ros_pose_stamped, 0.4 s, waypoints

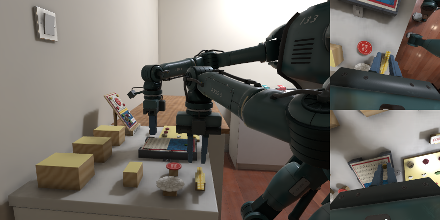R 560 -57 59, 0 0 -100, -2 -100 0, 13. L 406 158 53, 1 0 -100, -100 1 -1, 23. Base. Camera 426 710 291, 11 -97 -19, -99 -12 0
right_pose: {position: {x: 0.5602, y: -0.0571, z: 0.0594}, orientation: {x: 1.000, y: -0.008, z: -0.001, w: 0.001}}
right_gripper: {position: 0.0126}
left_pose: {position: {x: 0.4061, y: 0.1579, z: 0.0532}, orientation: {x: -0.703, y: 0.711, z: -0.006, w: 0.004}}
left_gripper: {position: 0.0226}
base: {forward: 0.0000, left: 0.0000, turn_left: 0.000}

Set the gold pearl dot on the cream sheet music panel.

right_pose: {position: {x: 0.5607, y: -0.0581, z: 0.0589}, orientation: {x: 1.000, y: -0.009, z: 0.000, w: -0.001}}
right_gripper: {position: 0.0094}
left_pose: {position: {x: 0.4002, y: 0.1643, z: 0.0503}, orientation: {x: -0.702, y: 0.713, z: -0.001, w: -0.003}}
